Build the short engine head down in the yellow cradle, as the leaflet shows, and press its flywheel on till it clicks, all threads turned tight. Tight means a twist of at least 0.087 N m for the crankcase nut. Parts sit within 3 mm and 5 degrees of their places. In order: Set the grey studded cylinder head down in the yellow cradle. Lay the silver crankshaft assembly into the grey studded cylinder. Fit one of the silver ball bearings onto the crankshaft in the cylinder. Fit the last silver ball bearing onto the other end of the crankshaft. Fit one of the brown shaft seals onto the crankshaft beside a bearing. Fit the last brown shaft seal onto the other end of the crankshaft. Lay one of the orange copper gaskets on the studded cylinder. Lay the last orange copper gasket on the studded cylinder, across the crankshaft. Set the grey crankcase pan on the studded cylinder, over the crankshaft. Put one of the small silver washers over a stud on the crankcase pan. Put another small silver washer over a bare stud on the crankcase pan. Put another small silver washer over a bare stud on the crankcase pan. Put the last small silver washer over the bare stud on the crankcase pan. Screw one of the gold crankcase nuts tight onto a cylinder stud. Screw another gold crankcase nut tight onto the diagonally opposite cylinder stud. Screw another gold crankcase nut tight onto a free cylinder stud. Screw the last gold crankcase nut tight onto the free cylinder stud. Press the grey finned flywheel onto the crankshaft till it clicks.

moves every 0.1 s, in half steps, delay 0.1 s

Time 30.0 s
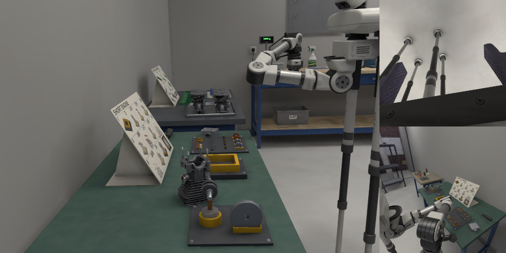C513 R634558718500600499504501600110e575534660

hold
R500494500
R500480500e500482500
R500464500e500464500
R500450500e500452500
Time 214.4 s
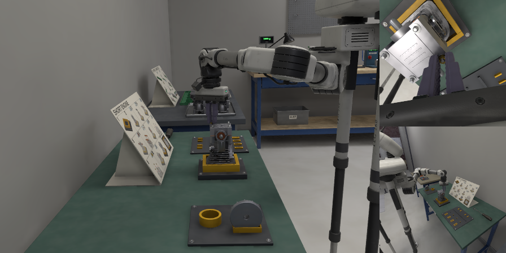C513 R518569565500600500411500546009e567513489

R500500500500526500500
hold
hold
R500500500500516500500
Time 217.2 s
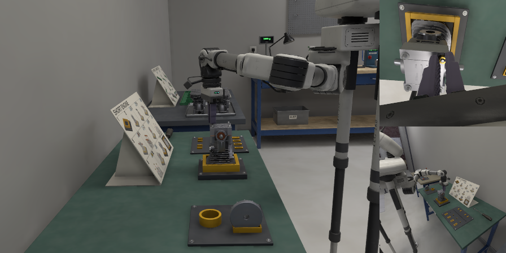C513 R518569565500600500476500597009e565518489

R500500500500532500500
R500500500500532500500
R500500500500532500500
R500500500500520500500
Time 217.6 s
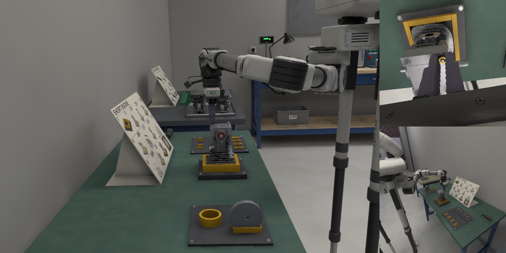C513 R518569565500600500499500600009e565520488

R500500500500508500500
hold
hold
R500500500500512500500
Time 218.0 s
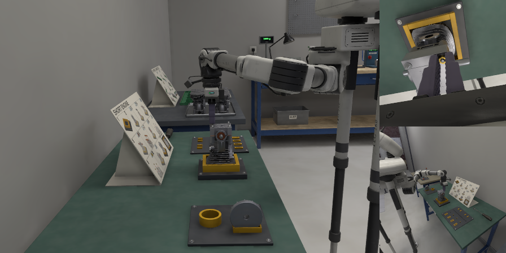C513 R518569565500600500505500600009e565520488

R500500500500526500500
R500500500500534500500
R500500500498534499500
R500500500498532499500
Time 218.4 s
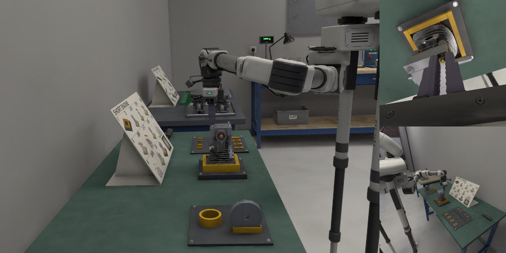C513 R518569565500600500522500597009e565521488

R500500500500530500500
R500500500500520500500
hold
hold
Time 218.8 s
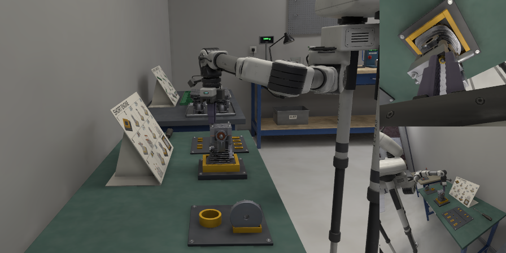C513 R518569565500600500539500592009e564522489

R500500500500512500500
R500500500500526500500
R500500500500534500500
R500500500500534500500
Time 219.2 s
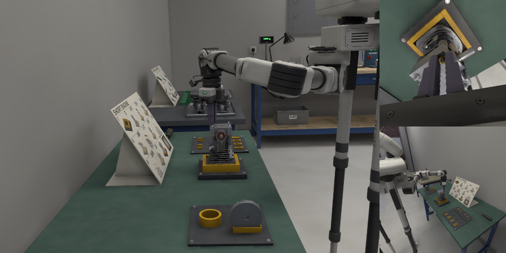C513 R518569565500600500549500587009e564523489

R500500500500532500500
R500500500500530500500
R500500500500520500500
hold
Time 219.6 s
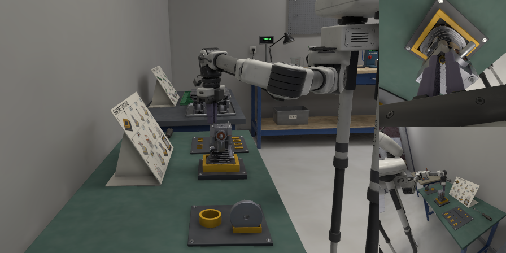C513 R518569565500600500567500574009e564524489

hold
R500500500500500500507
hold
hold
hold
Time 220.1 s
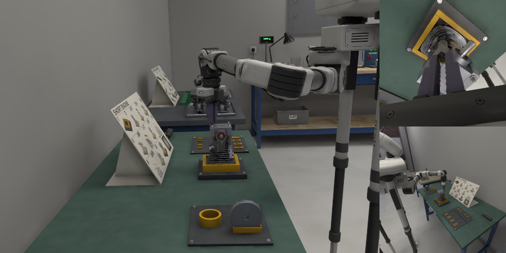C513 R518569565500600500568500573017e564524489

R500500500500494500500
R500500500500460500500e501498498
R500500500500426500500
R500500500500406500500
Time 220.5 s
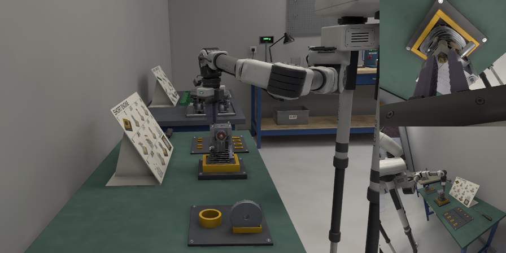C513 R518569565500600500561500580016e564524489

R500500500500400500500
R500500500500400500500
R500500500500400500500
R500500500502400501500
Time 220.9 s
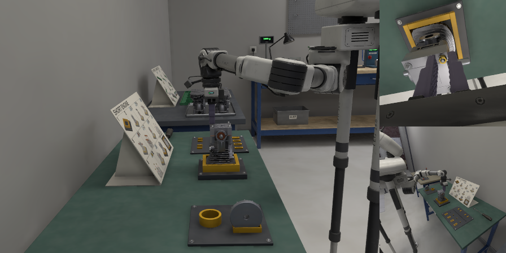C513 R518569565501600500497500600016e565520489

R500498500502400501500
R500500500500402500500
R500500500500400500500
R500500500500400500500
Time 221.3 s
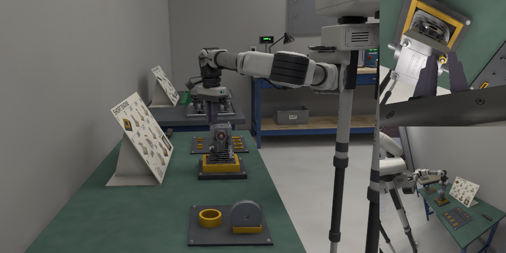C513 R518569565501600499428501569016e566515489

R501500498502406501500
R500500500502440501500
R500500500500476500500
hold
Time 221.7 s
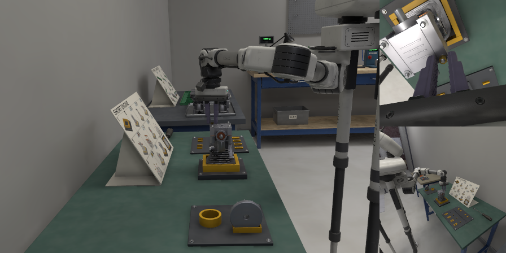C513 R518569565500600500403500524016e567512489

R500500500500500500495
hold
hold
hold
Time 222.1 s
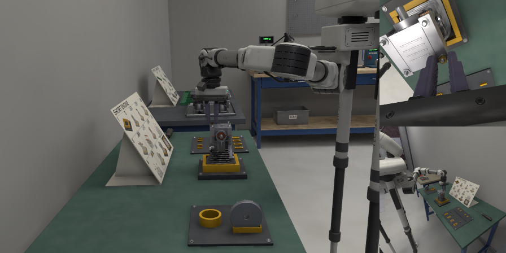C513 R518569565500600500402500522016e567511489

R500500500500500500497
hold
R500500500500502500500
R500500500500514500500
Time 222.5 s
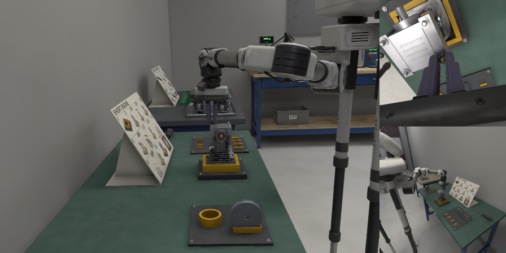C513 R518569565500600500403500522010e567511489

R500500500500526500497
R500500500500532500500
R500500500500532500500
R500500500500532500500
